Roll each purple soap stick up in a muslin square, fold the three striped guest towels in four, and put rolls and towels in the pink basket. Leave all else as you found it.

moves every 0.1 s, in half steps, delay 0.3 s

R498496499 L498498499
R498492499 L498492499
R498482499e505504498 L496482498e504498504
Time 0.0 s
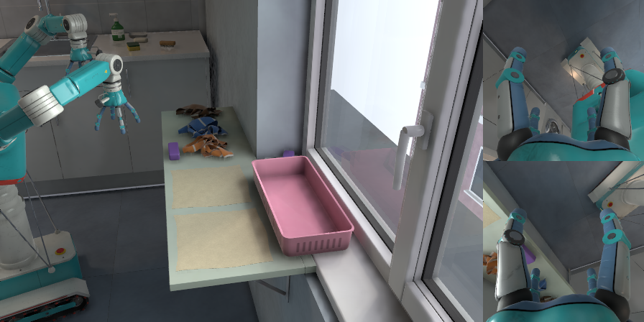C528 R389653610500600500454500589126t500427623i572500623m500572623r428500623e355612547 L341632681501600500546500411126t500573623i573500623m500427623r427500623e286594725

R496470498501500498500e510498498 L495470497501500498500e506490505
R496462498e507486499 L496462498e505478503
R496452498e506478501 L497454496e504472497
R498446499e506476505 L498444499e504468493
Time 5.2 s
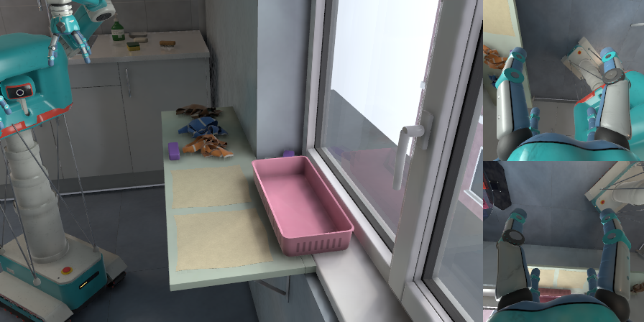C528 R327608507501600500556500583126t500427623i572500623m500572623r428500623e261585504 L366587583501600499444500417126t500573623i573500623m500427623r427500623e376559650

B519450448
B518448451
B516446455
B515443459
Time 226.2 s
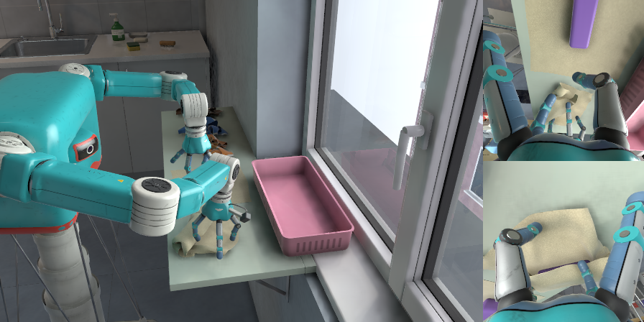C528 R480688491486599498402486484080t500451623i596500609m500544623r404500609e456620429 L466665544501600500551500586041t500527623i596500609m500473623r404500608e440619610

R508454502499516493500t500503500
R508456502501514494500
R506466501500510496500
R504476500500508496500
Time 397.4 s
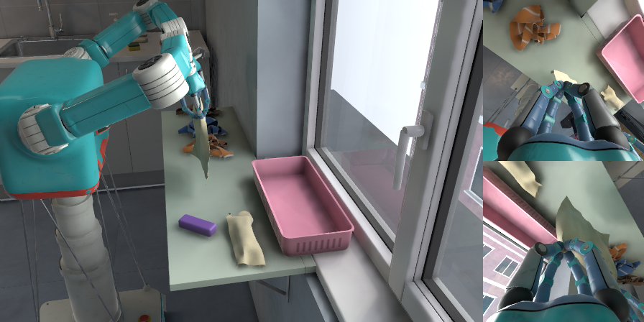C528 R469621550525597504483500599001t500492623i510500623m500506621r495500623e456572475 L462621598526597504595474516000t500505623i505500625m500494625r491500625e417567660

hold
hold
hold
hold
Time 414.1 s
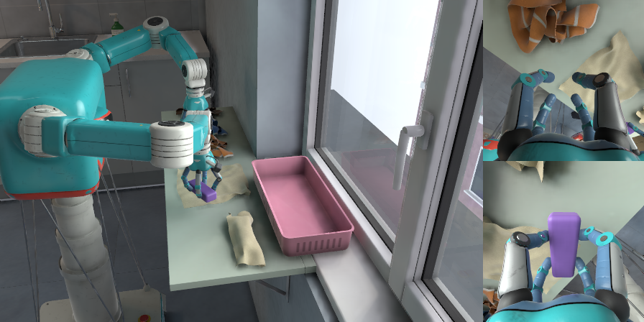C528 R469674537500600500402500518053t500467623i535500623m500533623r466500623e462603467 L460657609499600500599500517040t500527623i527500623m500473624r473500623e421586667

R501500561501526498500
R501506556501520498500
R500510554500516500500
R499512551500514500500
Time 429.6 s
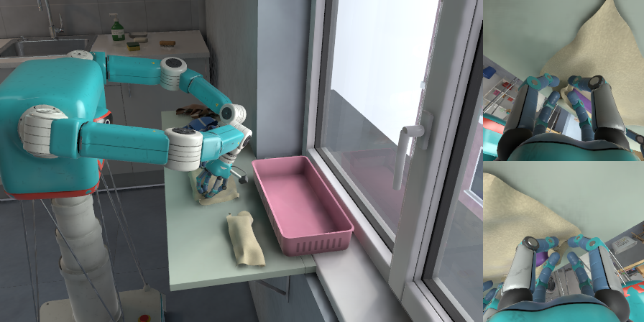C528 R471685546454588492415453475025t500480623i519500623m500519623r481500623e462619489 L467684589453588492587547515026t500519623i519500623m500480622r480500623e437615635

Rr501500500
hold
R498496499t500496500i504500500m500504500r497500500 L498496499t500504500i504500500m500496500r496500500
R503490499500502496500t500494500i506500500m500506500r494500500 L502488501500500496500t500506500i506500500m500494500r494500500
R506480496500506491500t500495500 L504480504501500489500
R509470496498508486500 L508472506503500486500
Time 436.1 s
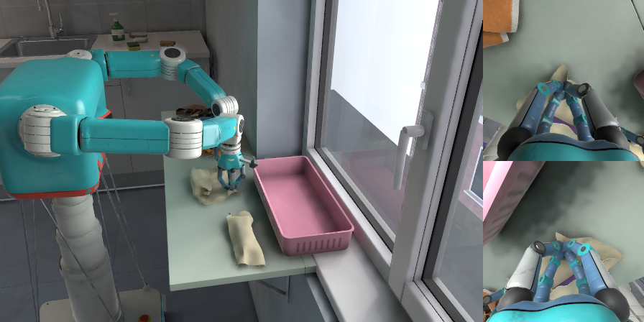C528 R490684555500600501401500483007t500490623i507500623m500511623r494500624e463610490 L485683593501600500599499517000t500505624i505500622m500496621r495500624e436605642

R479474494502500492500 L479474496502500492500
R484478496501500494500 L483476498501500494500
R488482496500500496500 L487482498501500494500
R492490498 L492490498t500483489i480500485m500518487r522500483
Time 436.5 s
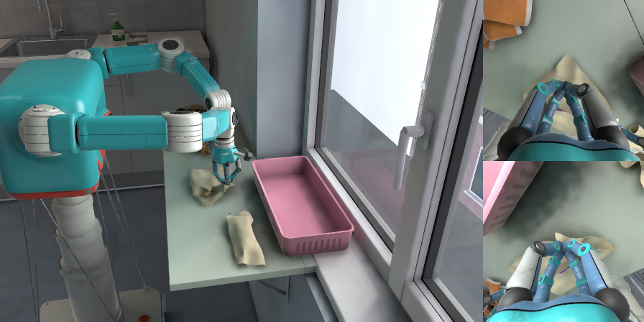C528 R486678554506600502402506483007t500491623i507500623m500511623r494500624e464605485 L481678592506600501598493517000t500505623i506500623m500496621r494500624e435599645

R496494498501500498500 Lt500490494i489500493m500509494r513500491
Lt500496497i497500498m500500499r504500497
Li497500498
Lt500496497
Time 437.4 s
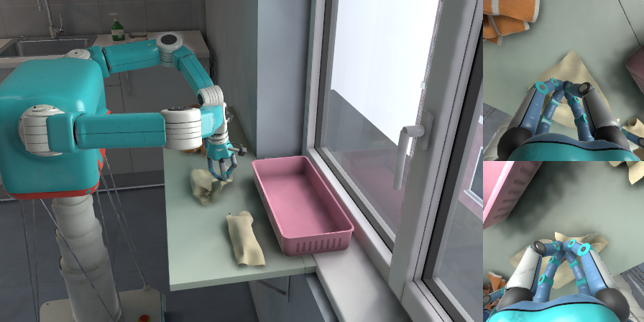C528 R485675553509600502402510483007t500491623i507500623m500511623r494500624e464603484 L480675592510600502598490516000t500507623i509500623m500493621r491500624e435597646

R509512496500500504500 L513508497500504504500i508500500m500492500r492500500
R509510496500500504500 L514508498500504504500t500502500
R509510496498500504500 L514508498498504504500
R510510494498500504500 L515506496498504504500i500500499
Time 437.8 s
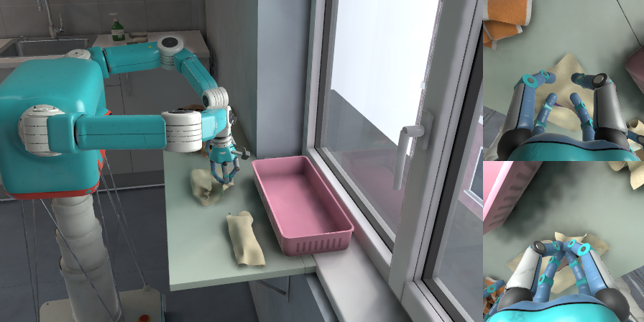C528 R487678552506600502402507483007t500491623i507500623m500511623r494500624e464606484 L482677591506600501599493513042t500528623i528500624m500473623r472500624e436600643

R510512494500500504500 L513506497498504504500m500501500
R510510494500500504500 L513508497500506504500t500499500i499500499r501500499
R509510496500500504500 L514508498i499500500
R506508496 L513506497501504503500
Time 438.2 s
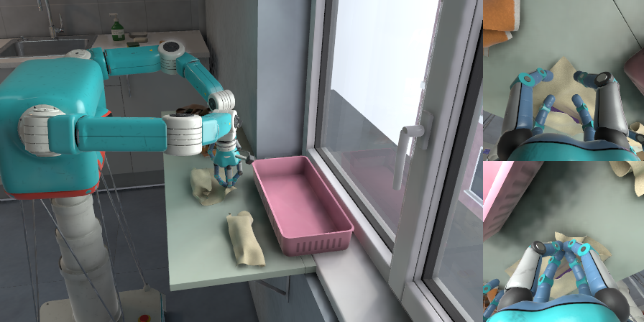C528 R489681551503600500401503483007t500491623i507500623m500511623r494500624e464608485 L486679591503600500599497510045t500529623i529500623m500471623r471500624e437603640

R504506496499500502500 L508504497
R504502497 L504500497499502502500
hold
hold
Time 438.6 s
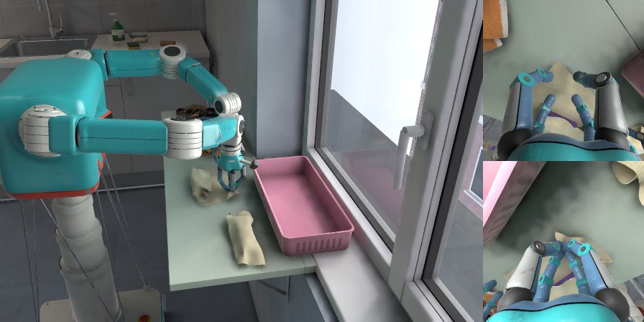C528 R491684550500600501401500483007t500491623i507500623m500511623r494500624e463610486 L489682590500600500600500507043t500528623i528500623m500472623r472500623e438606636

hold
hold
hold
hold
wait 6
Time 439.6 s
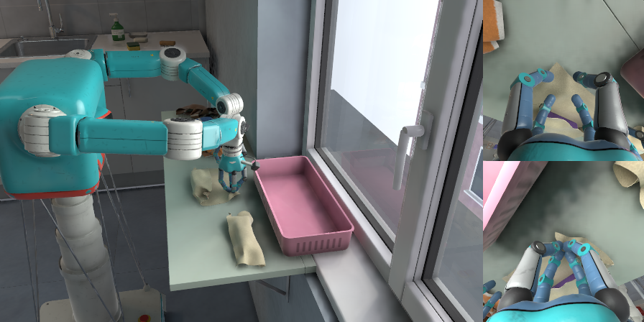C528 R492685550500600500401500483007t500491623i507500623m500511623r494500624e463610486 L489682590499600500600501506043t500528623i528500623m500472623r472500623e438606636

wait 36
L498504499
L498512495
L499520493
L498524490
L497522492
L499516497
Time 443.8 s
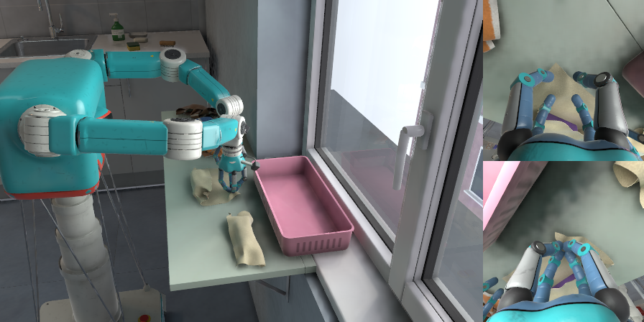C528 R492685550500600500401500483007t500491623i507500623m500511623r494500624e463610486 L489685590499600500600501506043t500528623i528500623m500472623r472500623e438608635

L498510499
L498506499
hold
hold
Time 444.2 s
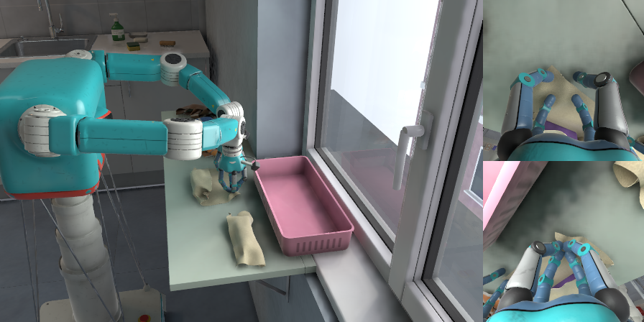C528 R491684550500600500401500483007t500491623i507500623m500511623r494500624e463610486 L489689589499600500600501506043t500528623i528500623m500472623r472500623e438611633

Lr499500501
Li501500501
Lt500496500i496500501m500505500r504500501
L496504498
L497504496t500496500r504500500
L497504496500500500500t500496500i495500500m500505500r505500500
Lt500496500i496500500m500505500r505500500
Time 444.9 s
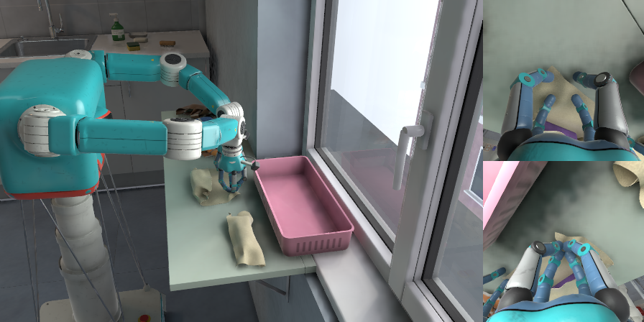C528 R491684550500600500401500483007t500491623i507500623m500511623r494500624e463611486 L489689588499600500600501506040t500526623i527500623m500474623r473500623e438611633

L496504498t500496500i496500500
L497504496t500496500i496500500m500505500r504500500
Lt500496500i496500500m500505500r504500500
L496504498t500496500r504500500
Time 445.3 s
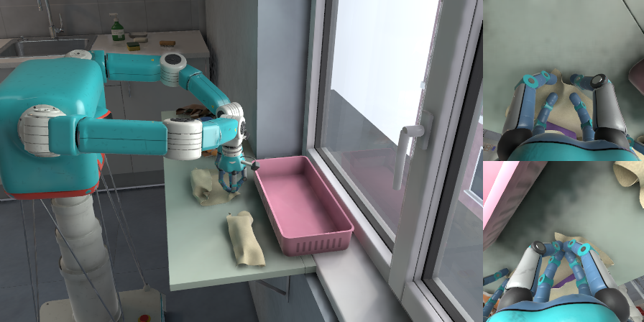C528 R491684550500600500401500483007t500491623i507500623m500511623r494500624e463611486 L489689588500600500600500506029t500521623i521500623m500479623r478500623e438611632

L496504498t500496500i497500500m500505500r504500500
L496504498t500496500i496500500m500505500r504500500
L496504498t500496500r504500500
L498504499t500496500i497500500m500505500r504500500
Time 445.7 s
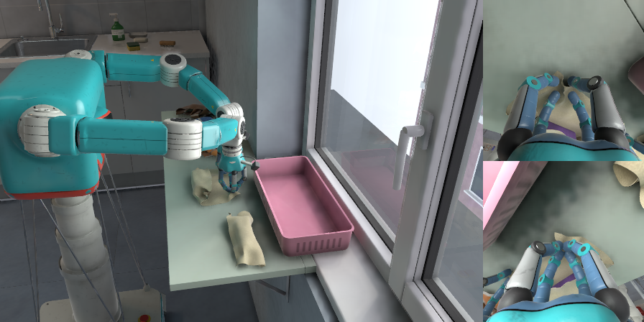C528 R491684550500600500401500483007t500491623i507500623m500511623r494500624e463611486 L489689587500600500600500506021t500517623i518500622m500483623r481500623e438611632

Lt500496500i496500500m500505500r504500500
L497504501t500496500r504500500
Lt500495500i496500500m500505500r505500500
Lt500495500i496500500m500505500r505500500
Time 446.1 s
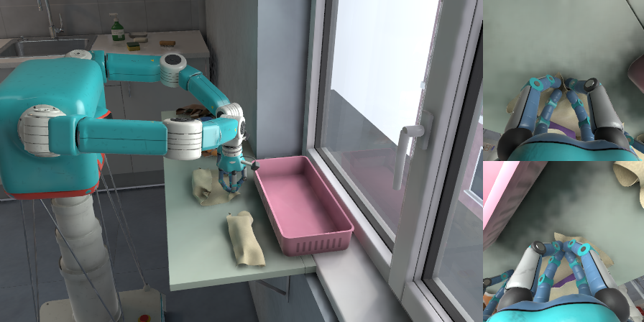C528 R491684550500600500401500483007t500491623i507500623m500511623r494500624e463611486 L489689586500600500600500506011t500512623i514500623m500488623r485500623e438611632

Lt500494500i495500500m500506500r506500500
Lt500493499i494500499m500507499r506500499
Lt500495499i499500499m500502499r507500499
R499496502 L496502504500498500500t500498498r508500499
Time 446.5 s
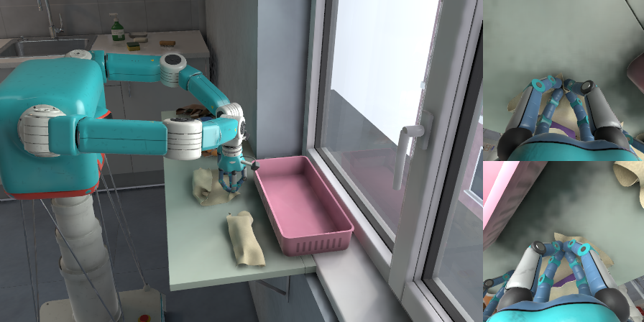C528 R491684550500600500401500483007t500491623i507500623m500511623r494500624e463611486 L489688586500600500600500506005t500509624i513500624m500491624r487500624e438611632

R496494503 L493494505500496500500t500493497i493500497m500507497r506500497
R494492504 L490484506502496501500t500485491i481500490m500520488r518500489
R492490503 L489474508502494501500t500477485i472500481m500530478r529500478
R490486502501500498500 L486470506501494498500t500475482i470500477m500534472r533500473
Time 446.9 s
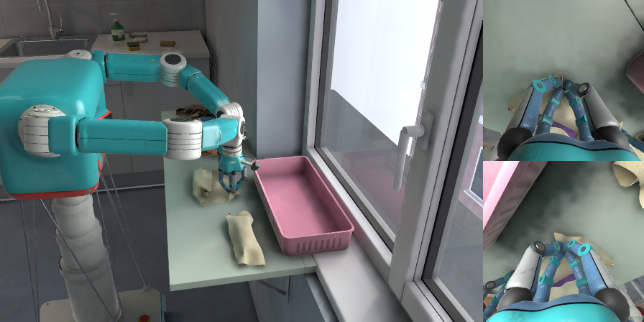C528 R491684550500600500401500483007t500491623i507500623m500511623r494500624e463611486 L489688586500600500600500507004t500508625i513500624m500491625r489500625e438611632

R487484503500500496500 L484472505500494496500
R483480503501500494500 L480472504501494494500
R482478500502500492500 L479472503502494492500
R480476499502500492500 L477474502502496492500
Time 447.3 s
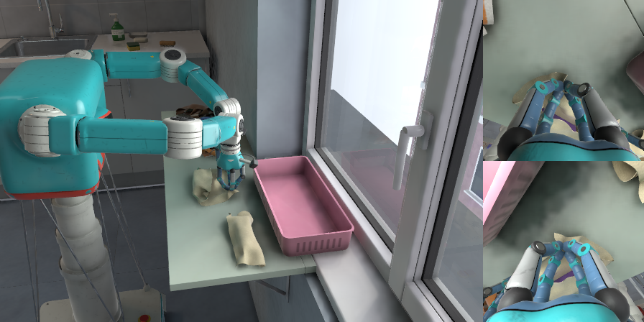C528 R490682551501600501401501483007t500491623i507500623m500511623r494500624e464609486 L486683588501600500599499511000t500506624i507500622m500493624r490500624e438606637

R480478499502500492500 L478476500502496492500
R483480498501500494500 L481478502501496494500
R487486498500500496500 L486484502500498496500
R493490501
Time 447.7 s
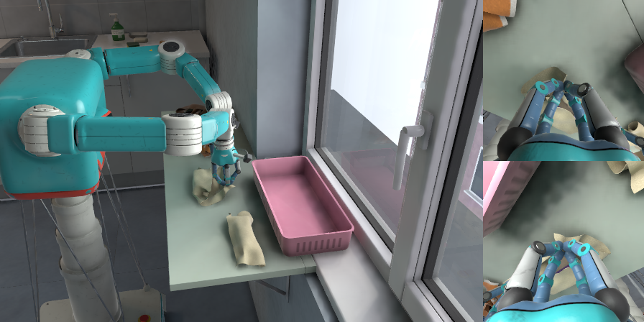C528 R487679551506600501402506483007t500491623i507500623m500511623r494500624e464606483 L483679588506600501599494515000t500506624i506500621m500493624r490500624e437601640

L497496501
hold
hold
R498498499
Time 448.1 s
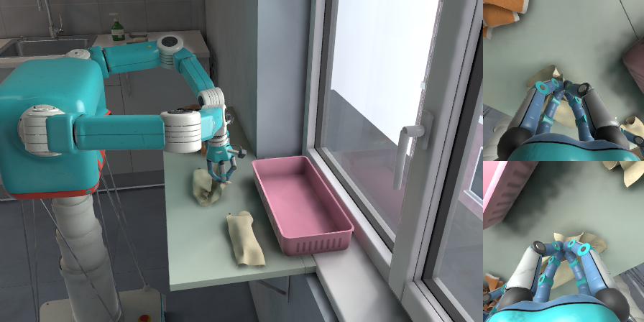C528 R484676552510600502402510483007t500491623i507500623m500511623r494500624e464604482 L480676588510600501598490517000t500506624i506500621m500494624r490500624e436598643

R496496498499500497500 L496496500501500498500
R490492497500500496500e499486493 L489492499502500496500
R485486495502500492500 L483486498502500492500
R478482491501500489500 L478480500503500490500
R475478492502500487500 L473478500504500488500
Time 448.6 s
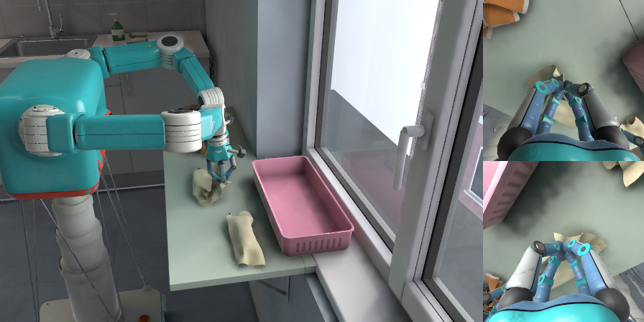C528 R483675551511599502402511483007t500491623i507500623m500511623r494500624e464602482 L479675588511599502598489516000t500506624i506500621m500494624r490500624e435597643

R472480493502500487500 L470480498504498488500i474500479
R470484492502500487500 L468484497502498487500
R469488491503500486500 L468488497503500486500
R466492492502500483500 L466492496504500484500
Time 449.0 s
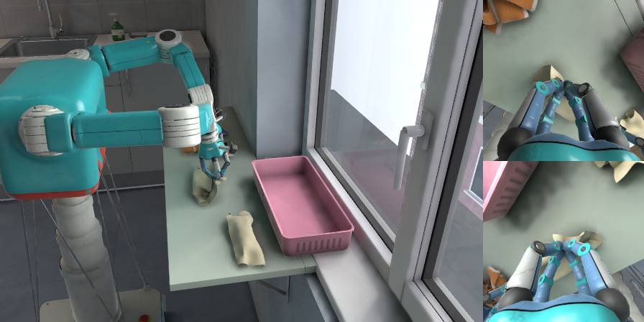C528 R478671550520598504403520483007t500491623i507500623m500511623r494500624e463598479 L474671587520598503597480517000t500507624i506500621m500494624r490500624e434592646

R466496492502502483500 L466496496504500484500
R466498492503502486500 L465498498503500486500
R466502492503500486500 L463502497504500487500
R467504490501500485500 L466504496504500487500
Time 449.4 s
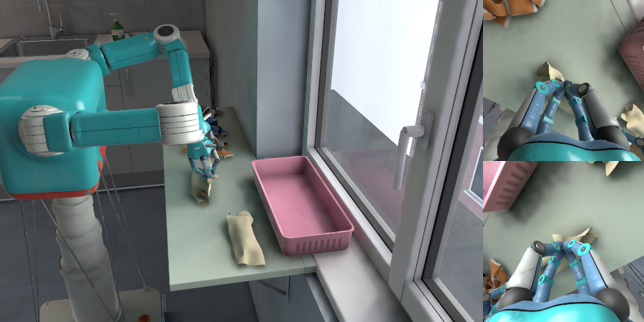C528 R472670549531595506407532484007t500491623i507500624m500511623r495500624e463596477 L468669586531595505594468516000t500507624i506500621m500494624r490500624e433589647

R467508490501500485500 L466508496503500486500
R469510491501500485500r530500474 L467512499504498487500e507506481
R470514492500500487500 L468514497504498487500e509508478
R472518493502502487500 L470516496504500487500
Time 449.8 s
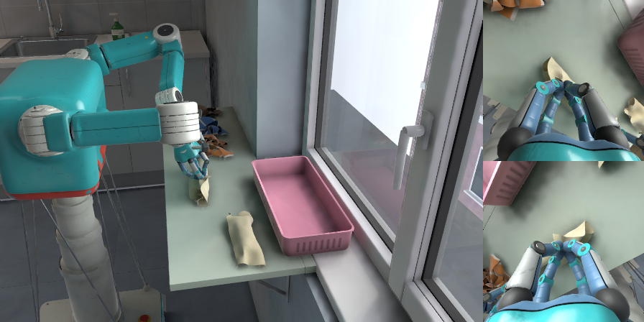C528 R466671548540591508410541485007t500491623i507500624m500511623r495500623e463597478 L462670585540591506590459515000t500507624i505500621m500494624r490500624e433589646

R472520493502502487500 L471520499504500487500
R475522492500500487500 L473522500504500488500
R477524493500500487500 L476524499504500488500
R479526494501500489500 L476526499503500490500
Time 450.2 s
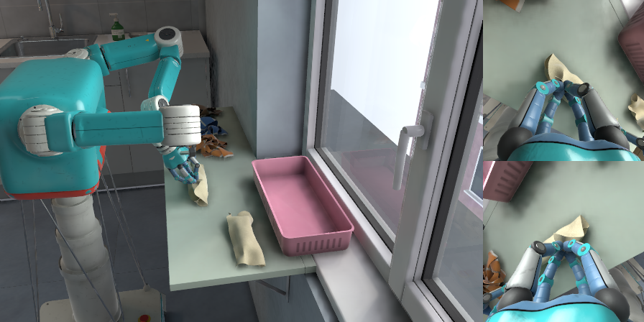C528 R459675547550586510415551486007t500491623i507500624m500511623r495500623e464601483 L455674584551586508585449514000t500507624i505500621m500494624r490500624e435592641

R481526493501500494500 L479528501502498492500
R483524494500502496500 L482526500
R487520494 L486520502503500499500
R494512495 L492512503e502510492
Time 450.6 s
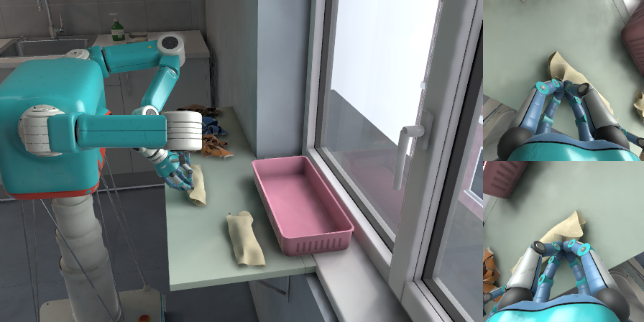C528 R455680546557582511419558486007t500491623i507500624m500511623r495500623e464607487 L451680583557581509580442514000t500507624i505500621m500494624r490500624e437598637

R496506496 L494508504e502500492
Le500504496
R498502495
hold
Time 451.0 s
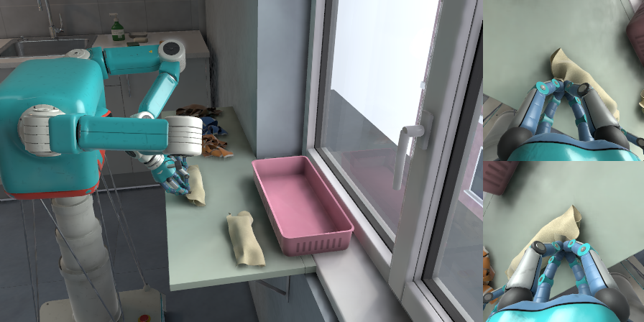C528 R453683546558581511420559487006t500491623i507500624m500511623r495500623e463610488 L449683583558581509580441514000t500506624i505500621m500494624r490500624e438600635

hold
hold
hold
hold
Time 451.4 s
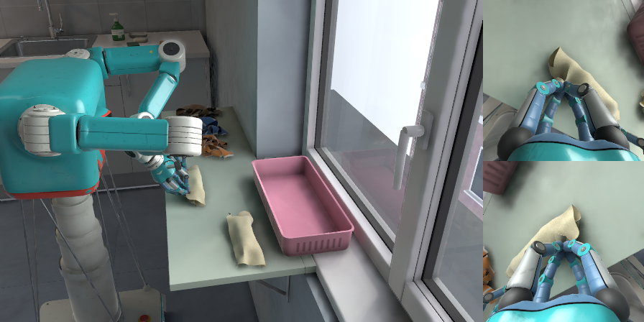C528 R453683546558581511420559487006t500491623i507500624m500511623r495500623e463610488 L449683582558581509580441514000t500506624i505500621m500494624r490500624e438601636

hold
hold
hold
Lr531500475
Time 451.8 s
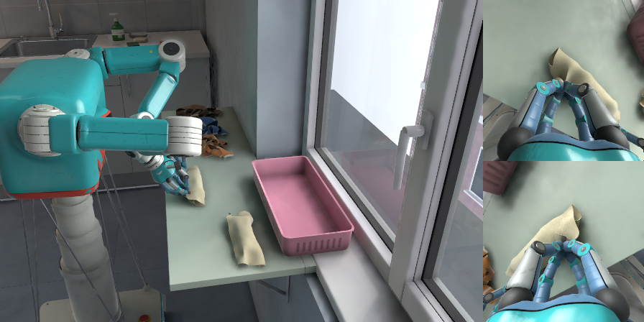C528 R453683546558581511420559487006t500491623i507500624m500511623r495500623e463610488 L449683582558581509580441514000t500506624i505500621m500493624r490500624e438601636

hold
hold
hold
hold
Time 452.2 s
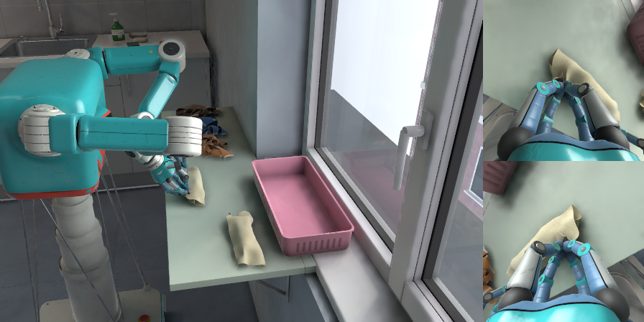C528 R453683546558581511420559487006t500491623i507500624m500511623r495500623e463610488 L449683583558581509580441514000t500506624i504500620m500493624r490500623e438601636

hold
hold
Li476500481r531500476
Lt500474481
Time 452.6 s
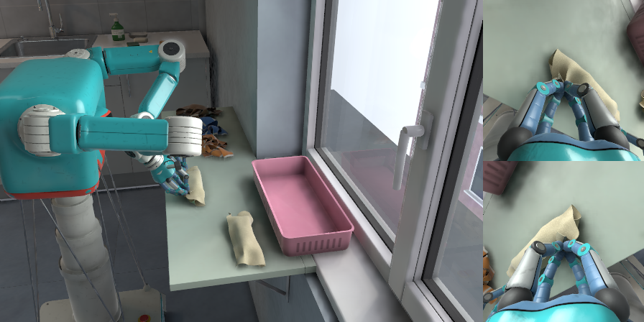C528 R453683546558581511420559487006t500491623i507500624m500511623r495500623e463610488 L449683583558581509580441514000t500506624i504500620m500494624r490500623e438601636

hold
hold
hold
hold
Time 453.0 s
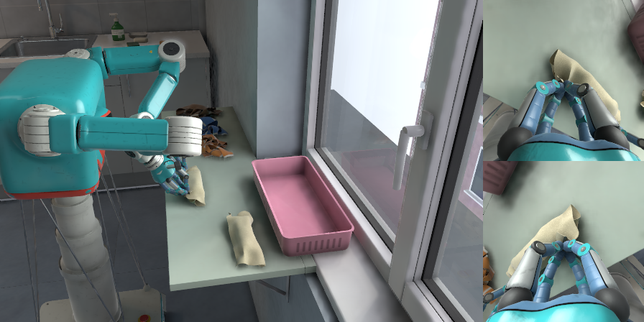C528 R453683546558581511420559487006t500491623i507500624m500511623r495500623e463610488 L449683583558581509580441514000t500507625i504500619m500494624r490500623e438601636

hold
hold
hold
hold
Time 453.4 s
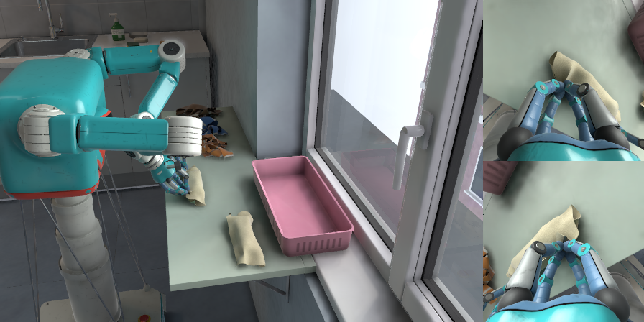C528 R453683546558581511420559487006t500491623i507500624m500511623r495500623e463610488 L449683583558581509580441514000t500506624i505500620m500495624r490500623e438601636

hold
hold
Li475500480
hold
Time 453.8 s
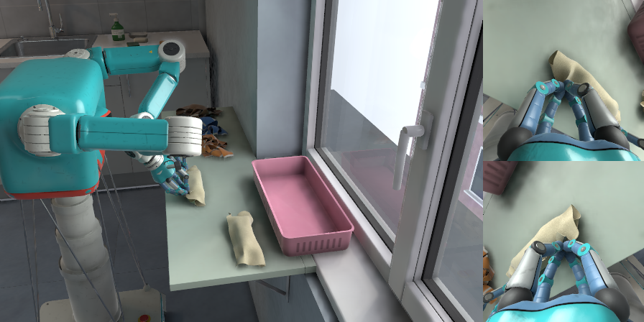C528 R453683546558581511420559487006t500491623i507500624m500511623r495500623e463610488 L449683583558581509580441514000t500507625i505500620m500495624r490500623e438601636

hold
R501504498497500501500 L498502499
R500508500496500503500 L499506497501498503500
R499514502 L501512498500498504500
R501516503498500504500 L504516497500500504500
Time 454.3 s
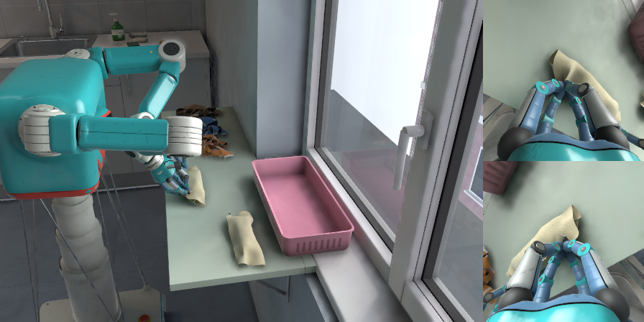C528 R453683546558581511420559487006t500491623i507500624m500511623r495500623e463610488 L449683583558581509580441514000t500507625i505500621m500495624r490500623e438601635

R502514501497500505500 L503514499502500505500
R504512497 L502514501
hold
hold
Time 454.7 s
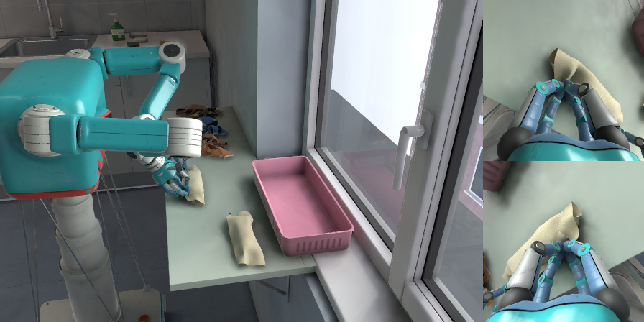C528 R453686547556582511419557486006t500491623i508500624m500511623r495500623e463612489 L450685582556582509581443514000t500507624i505500620m500495624r490500623e438603635

hold
Lt500476482
hold
Rt500520486m500470476r528500476 Lt500476483i476500481m500531474r530500477
R502502496t500513492i478500484m500479485r518500485 L500510504t500484488i484500489m500521483r521500485
R498500495t500499498i497500495m500496495r499500496 L497508505t500500496i500500499m500501495r504500496
R496500494t500491500i510500499m500507499r487500500 L495506506t500510498i512500502m500488499r492500500
